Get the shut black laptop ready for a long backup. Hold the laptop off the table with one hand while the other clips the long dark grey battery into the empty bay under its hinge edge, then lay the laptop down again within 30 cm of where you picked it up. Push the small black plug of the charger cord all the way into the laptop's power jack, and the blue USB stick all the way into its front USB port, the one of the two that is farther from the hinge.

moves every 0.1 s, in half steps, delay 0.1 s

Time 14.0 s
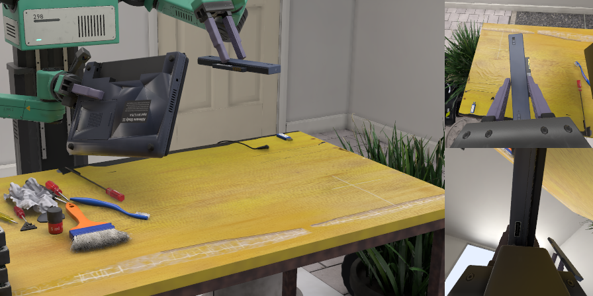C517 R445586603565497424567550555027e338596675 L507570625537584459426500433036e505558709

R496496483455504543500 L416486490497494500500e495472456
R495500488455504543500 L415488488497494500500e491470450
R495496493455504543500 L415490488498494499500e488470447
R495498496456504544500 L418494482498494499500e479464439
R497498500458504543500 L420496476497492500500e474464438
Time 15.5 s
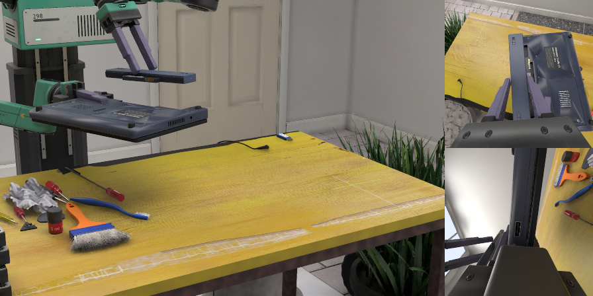C517 R444591598564496423503600497027e339596673 L464572606544582463437499422036e490537675

hold
hold
L500496506
hold
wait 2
L495516496502502501500e498496496
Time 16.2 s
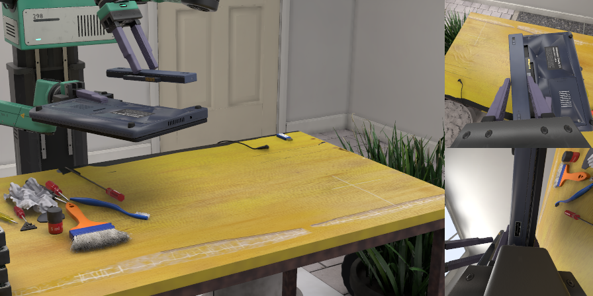C517 R444591598564496423503600497027e339596673 L464572606544582463437499422036e490537676

L492534488e495498493
L493538486502500501500e491506492
L495536490502500501500
L495528496
L497520500
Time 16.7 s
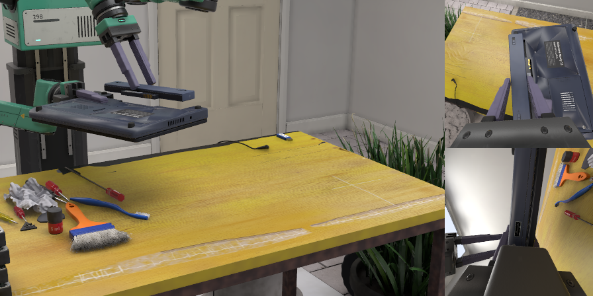C517 R444591598564496423503600497027e339596673 L463580603543583465437500423036e489538674

L497514503
L497512503
L497506503
hold
hold
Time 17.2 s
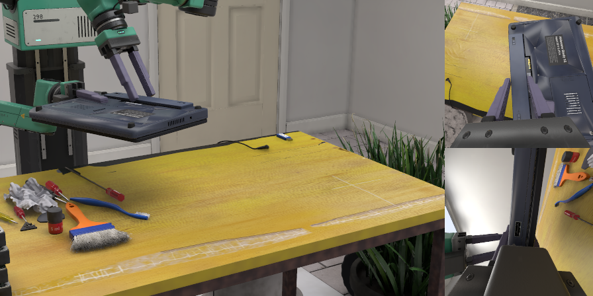C517 R444591598564496423503600497027e339596673 L462586602542583465436500423036e489540674

L499496502
L497496500
hold
L497498500500500500500
hold
hold
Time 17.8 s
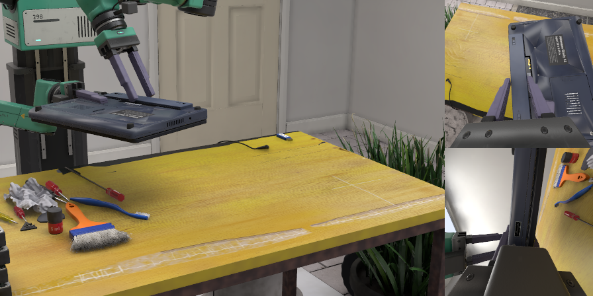C517 R443591598564496423503600497027e339596674 L462586602542584465436500423036e488540674

L499496504500500500500
hold
hold
hold
L499498502499500502519
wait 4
